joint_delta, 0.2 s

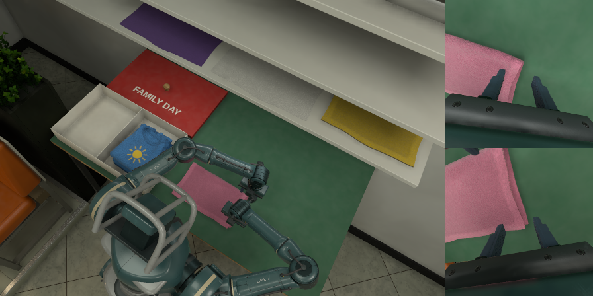R joints 109 39 -112 128 -89 65 -101, 354 -95 75, 9 15 -99, 13 -98 -13, 53. L joints 98 -7 -104 62 103 -87 -100, 483 -73 75, -2 10 -99, 23 -97 -10, 51. Torso joints 312. Base. Camera -39 -295 1420, 40 29 -87, 67 -74 5

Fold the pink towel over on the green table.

R474490483497460486490500 L475489491487479512476500
